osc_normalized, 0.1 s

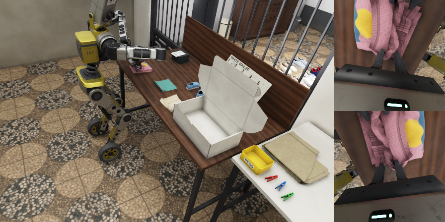R 308 -34 818, 30 15 -94, 95 2 30, 28. L 305 81 818, 30 -13 -95, -95 -2 -30, 28. Base. Camera -378 -1591 1824, 41 64 -64, 87 -48 8

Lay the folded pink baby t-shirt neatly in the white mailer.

[-0.023, 0.003, -0.006, -0.004, 0.069, -0.002, 0.48, -0.027, -0.006, 0.002, -0.003, 0.068, 0.000, 0.48, 0.000, 0.000, 0.000]
